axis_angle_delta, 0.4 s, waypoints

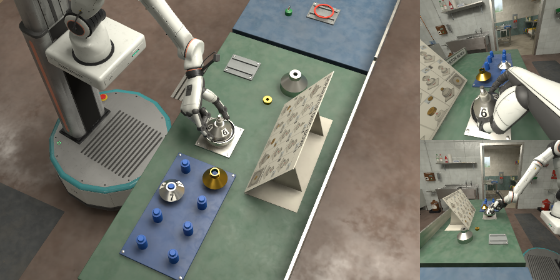R 689 -45 73, 69 1 -72, 2 -100 1, 55, tips 21 14 177, 21 117 178, 9 63 91, -14 60 82, -30 59 74. Base. Camera 1323 -981 1671, -32 45 -83, 83 55 -2

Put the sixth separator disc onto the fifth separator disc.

position: 0.0 0.0 0.2; gripper: 5.6; thumb: 0.0 -0.1 0.0; index: 0.0 0.1 0.0; middle: 0.0 0.0 0.1; ring: 0.0 0.0 0.0; little: 0.1 0.0 0.0
